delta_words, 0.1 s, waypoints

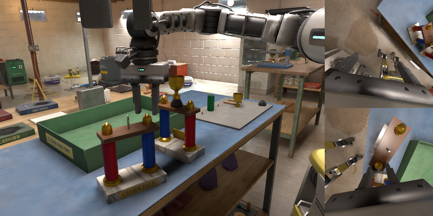R -46 188 590, -1 100 0, -96 0 29, 36. L -34 -17 238, 0 100 0, 19 0 98, 110. Base. Camera 1245, -1 30 95, 100 3 0

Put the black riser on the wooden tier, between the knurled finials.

R up 53 away 9 ccw 13 L near 1 B500500500
